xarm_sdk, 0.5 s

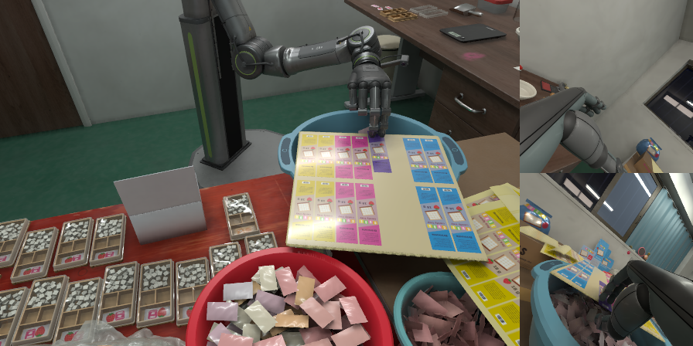R 693 -417 144, 27 -51 -81, 32 -75 58, 26, tips 18 29 147, 26 71 149, 5 76 150, -12 48 79, -26 47 71. L 673 372 341, 48 -87 -12, -88 -46 -11, 114, tips 18 13 147, 25 -124 148, 5 -124 149, -15 -125 145, -33 -123 122. Camera 865 -1139 601, -44 64 -63, 85 53 -6
right.set_servo_cartesian([693.4, -416.7, 144.2, 144.5, -2.1, 24.7])
right.set_gripper_position(195)
right.move_thumb(18.0, 29.2, 147.4)
right.move_index(25.7, 70.6, 149.3)
right.move_middle(4.8, 75.8, 149.8)
right.move_ring(-11.9, 47.9, 78.7)
right.move_little(-25.6, 46.8, 71.3)
left.set_servo_cartesian([672.9, 371.5, 340.6, -135.5, -80.7, -106.2])
left.set_gripper_position(850)
left.move_thumb(17.9, 12.6, 147.0)
left.move_index(25.1, -124.1, 148.4)
left.move_middle(4.7, -124.5, 149.1)
left.move_ring(-14.9, -125.3, 144.7)
left.move_little(-33.4, -123.0, 122.4)

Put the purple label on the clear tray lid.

right.set_servo_cartesian([691.7, -414.6, 142.3, 144.8, -2.1, 24.7])
right.set_gripper_position(177)
right.move_thumb(17.8, 28.9, 147.4)
right.move_index(24.9, 68.3, 148.5)
right.move_middle(4.8, 72.8, 148.8)
right.move_ring(-11.9, 47.9, 78.8)
right.move_little(-25.4, 46.9, 71.3)
left.set_servo_cartesian([673.0, 371.7, 340.5, -135.4, -80.6, -106.4])
